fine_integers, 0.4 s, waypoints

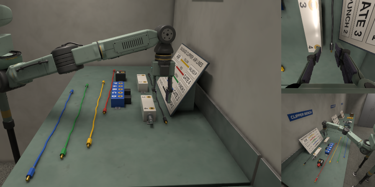R 875 -159 94, 0 -9 -100, 100 0 0, 40. Base. Camera 720 -985 452, 8 92 -38, 100 -8 2
87450,-15914,9415,21798,21739,-997,4009,0,0,0

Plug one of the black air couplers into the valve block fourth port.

88904,-17406,5986,21798,21741,-995,3009,-6,5,0
